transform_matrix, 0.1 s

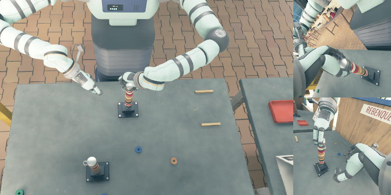R 435 -122 273, -23 41 -88, 88 48 0, 28, tips 13 11 90, 13 67 92, 5 37 63. L 432 6 259, 0 1 -100, 59 81 0, 34, tips 14 -17 105, 20 -64 105, 5 -64 106. Base. Camera 899 -55 1142, -42 13 -90, 9 99 10
right matrix: -0.422 0.878 -0.225 0.435 0.775 0.479 0.413 -0.122 0.470 0.000 -0.883 0.273; gripper: 0.028; thumb: 0.013 0.011 0.090; index: 0.013 0.067 0.092; middle: 0.005 0.037 0.063
left matrix: -0.806 0.592 -0.001 0.432 0.592 0.806 0.005 0.006 0.004 0.004 -1.000 0.259; gripper: 0.034; thumb: 0.014 -0.017 0.105; index: 0.020 -0.064 0.105; middle: 0.005 -0.064 0.106
base: 0.000 0.000 0.000

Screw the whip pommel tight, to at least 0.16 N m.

right matrix: -0.422 0.878 -0.225 0.435 0.775 0.479 0.412 -0.122 0.469 -0.001 -0.883 0.273; gripper: 0.029; thumb: 0.012 0.011 0.090; middle: 0.005 0.037 0.062
left matrix: -0.975 0.221 0.001 0.432 0.221 0.975 0.003 0.006 0.000 0.003 -1.000 0.259; gripper: 0.039; thumb: 0.014 -0.015 0.105; index: 0.020 -0.066 0.105; middle: 0.005 -0.066 0.105
